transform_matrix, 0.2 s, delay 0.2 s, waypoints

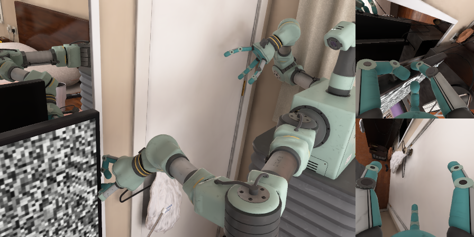R 400 -53 495, 41 62 -67, 90 -38 20, 142, tips 0 -82 147, 71 41 147, -71 41 147. L 397 580 256, 69 27 -67, -27 -77 -58, 10, tips 0 -2 146, 16 -10 108, -17 -9 108. Camera -213 992 804, 60 -69 -41, -73 -68 8
right matrix: 0.132 0.902 0.411 0.400 0.688 -0.381 0.617 -0.053 0.713 0.202 -0.671 0.495; gripper: 0.142; thumb: 0.000 -0.082 0.147; index: 0.071 0.041 0.147; middle: -0.071 0.041 0.147
left matrix: 0.669 -0.269 0.693 0.397 -0.585 -0.766 0.267 0.580 0.458 -0.584 -0.670 0.256; gripper: 0.010; thumb: 0.000 -0.002 0.146; index: 0.016 -0.010 0.108; middle: -0.017 -0.009 0.108

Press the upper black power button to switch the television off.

right matrix: 0.131 0.902 0.412 0.400 0.687 -0.382 0.618 -0.054 0.714 0.202 -0.670 0.495
left matrix: 0.670 -0.269 0.692 0.397 -0.585 -0.765 0.268 0.575 0.457 -0.585 -0.670 0.302; thumb: 0.000 0.000 0.147; index: 0.016 -0.010 0.109; middle: -0.016 -0.009 0.109
